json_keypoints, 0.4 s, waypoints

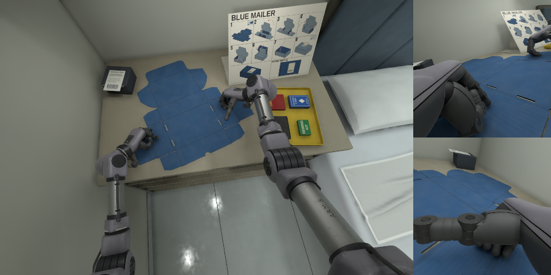R 642 -154 807, -16 35 -92, 79 60 9, 38, tips 107 -14 72, 20 38 111, 5 39 109, -10 36 103, -26 38 97. L 533 172 812, 19 -55 -81, -91 21 -35, 0, tips 21 -44 80, 20 -47 124, 5 -44 74, -11 -40 66, -27 -37 60. Base. Head -9 69. Camera 216 -8 1555, 36 -5 -93, -15 -99 0
{"right": {"points": [661.1, -195.8, 917.5, 619.3, -171.4, 803.9, 665.4, -136.6, 809.3], "thumb": [106.9, -14.3, 71.5], "index": [19.9, 37.9, 111.3], "middle": [5.0, 39.5, 109.4], "ring": [-10.1, 35.6, 103.2], "little": [-26.5, 38.4, 97.4]}, "left": {"points": [510.1, 238.6, 909.2, 523.5, 174.3, 808.3, 541.7, 170.1, 815.4], "thumb": [20.7, -44.1, 80.2], "index": [20.4, -47.0, 124.5], "middle": [5.0, -43.7, 74.1], "ring": [-11.3, -40.4, 66.2], "little": [-26.9, -37.1, 59.9]}, "base": [0.0, 0.0, 0.000], "head": [-0.150, 1.200]}

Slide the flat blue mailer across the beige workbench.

{"right": {"points": [655.4, -198.0, 913.7, 612.9, -173.6, 800.4, 658.5, -138.4, 805.6], "thumb": [105.7, -18.5, 70.1], "index": [20.1, 38.3, 111.7], "middle": [5.0, 40.4, 109.6], "ring": [-11.1, 48.1, 112.8], "little": [-27.0, 41.0, 98.4]}, "left": {"points": [507.9, 239.8, 905.4, 519.9, 175.4, 804.4, 538.3, 171.3, 811.3], "thumb": [20.7, -44.1, 80.0], "index": [20.4, -47.2, 124.8], "middle": [5.0, -43.2, 74.7], "ring": [-11.1, -40.4, 66.1], "little": [-26.9, -36.9, 60.2]}, "base": [-0.3, 0.2, 0.000], "head": [-0.149, 1.200]}
